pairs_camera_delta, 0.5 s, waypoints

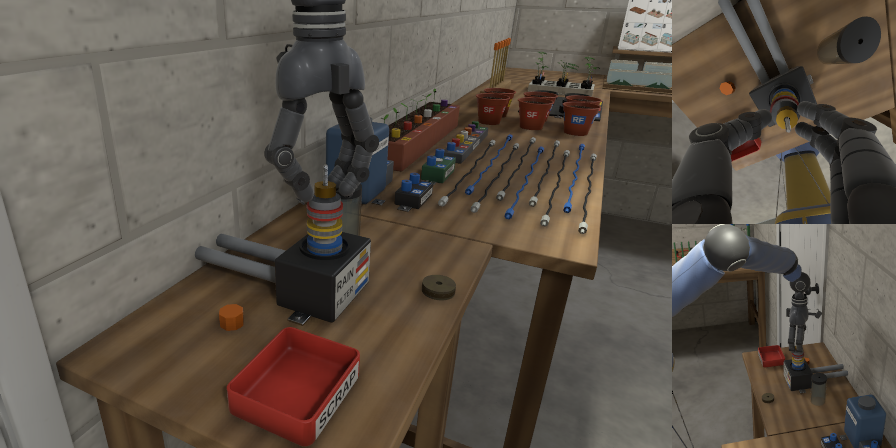R -17 -54 648, 1 90 44, 83 -26 50, 32, tips 0 -28 176, 15 27 178, -15 27 178. Camera 398, 2 -91 -42

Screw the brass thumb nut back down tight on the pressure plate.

position x=+3 y=+0 z=-1 rotation rx=+1.6 ry=-53.5 rz=-25.0 grip=+1 thumb thumb_x=+0 thumb_y=+0 thumb_z=+0 index index_x=+0 index_y=+0 index_z=+0 middle middle_x=+0 middle_y=+0 middle_z=+0
